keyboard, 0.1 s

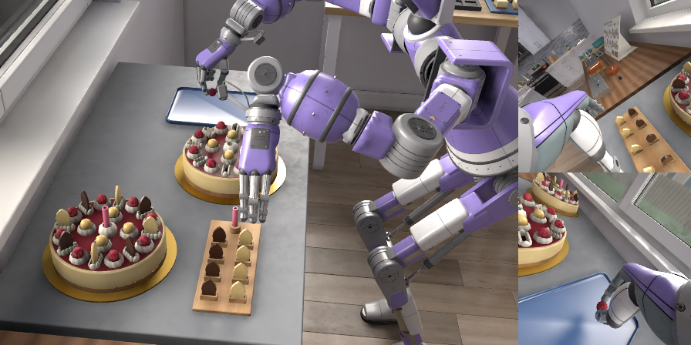R -90 890 1589, 0 100 0, -90 0 -44, 7, tips 15 31 124, 15 63 126, 6 44 70, -10 40 62. L 15 772 979, 0 100 0, 8 0 100, 96, tips 15 12 123, 21 -106 124, 4 -106 125, -13 -107 122. Base. Camera 1756, 2 59 81, 100 -4 0

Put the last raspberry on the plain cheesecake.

R> d10 r8 s19 x7
